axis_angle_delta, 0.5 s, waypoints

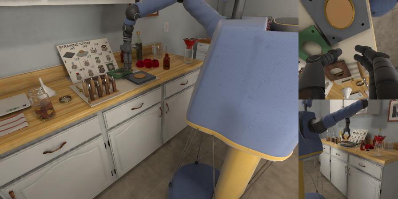R 713 -55 1037, 3 16 -99, -74 67 8, 36, tips 0 -30 177, 15 28 178, -15 29 178. Base. Camera -36 776 1426, 48 -71 -52, -84 -54 -2

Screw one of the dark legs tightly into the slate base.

position: -1.8 11.9 4.0; rotation: -0.11 0.00 0.99 48.1; gripper: 3.6; thumb: 0.0 0.0 0.0; index: 0.0 0.0 0.0; middle: 0.0 0.0 0.0
base: -0.1 0.0 0.0
